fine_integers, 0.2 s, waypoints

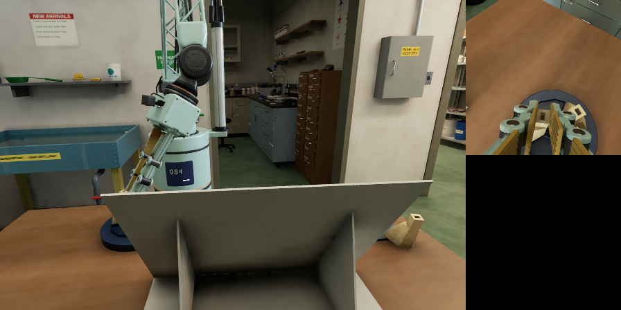R 646 -60 142, 25 -48 -84, -89 -46 0, 18. Camera 1265 103 399, -95 12 -29, 13 99 -2
64585,-6004,14201,23570,-14341,6983,1811

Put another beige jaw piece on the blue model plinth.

64622,-6144,12801,23622,-14399,7013,862
